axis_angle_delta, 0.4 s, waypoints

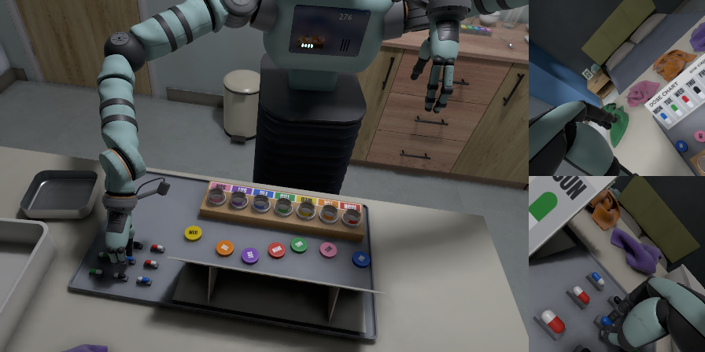R 600 -434 25, 0 0 -100, 99 -12 0, 0, tips 13 29 104, 13 48 105, 5 37 61. L 474 106 391, 0 0 -100, -100 0 0, 81, tips 13 10 103, 18 -89 104, 3 -90 105. Base. Camera 1042 -196 721, -71 5 -70, 0 100 7

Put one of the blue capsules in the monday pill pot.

right position: 0.0 0.0 0.4; rotation: -0.33 -0.94 0.04 0.3; gripper: 0.1; thumb: 0.1 0.6 -0.1; index: 0.1 -0.4 -0.1; middle: 0.0 0.0 -0.4
left position: 0.0 0.0 0.0
base: 0.0 0.0 0.0
